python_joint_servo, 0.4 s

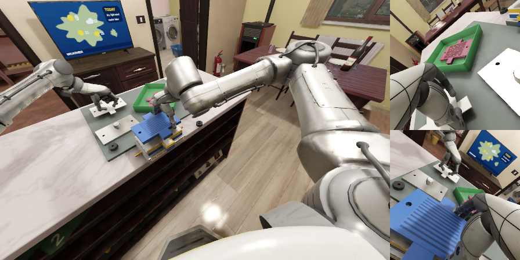R joints 87 56 -78 137 55 -73 83, 545 -38 118, 1 3 -100, 92 40 2, 91, tips 10 -3 134, 26 104 136, 7 105 136, -11 106 132. L joints 73 48 -54 68 101 -66 -36, 795 215 58, 4 -2 -100, -41 91 -3, 13, tips 16 -30 122, 18 -71 124, 7 -47 80, -11 -43 71. Torso joints 623. Base. Head -19 46. Camera 133 -25 463, 66 -22 -72, -32 -95 0
right.servo_j([1.518, 0.980, -1.353, 2.388, 0.961, -1.276, 1.457])
right.gripper.move(0.091)
right.move_thumb(0.010, -0.003, 0.134)
right.move_index(0.026, 0.104, 0.136)
right.move_middle(0.007, 0.105, 0.136)
right.move_ring(-0.011, 0.106, 0.132)
left.servo_j([1.272, 0.831, -0.946, 1.189, 1.761, -1.152, -0.636])
left.gripper.move(0.013)
left.move_thumb(0.016, -0.030, 0.122)
left.move_index(0.018, -0.071, 0.124)
left.move_middle(0.007, -0.047, 0.080)
left.move_ring(-0.011, -0.043, 0.071)
torso.move(0.623)
base.move(0.000, 0.000, 0.000)
head.move(-0.325, 0.798)

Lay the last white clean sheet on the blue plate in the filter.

right.servo_j([1.513, 0.979, -1.355, 2.388, 0.955, -1.274, 1.459])
right.gripper.move(0.076)
right.move_thumb(0.008, 0.045, 0.130)
right.move_index(0.024, 0.078, 0.137)
right.move_middle(0.007, 0.088, 0.135)
right.move_ring(-0.010, 0.098, 0.132)
left.servo_j([1.271, 0.830, -0.968, 1.185, 1.772, -1.133, -0.644])
left.gripper.move(0.015)
left.move_thumb(0.016, -0.029, 0.123)
left.move_index(0.018, -0.073, 0.124)
left.move_middle(0.007, -0.047, 0.081)
left.move_ring(-0.011, -0.043, 0.072)
torso.move(0.626)
head.move(-0.324, 0.798)
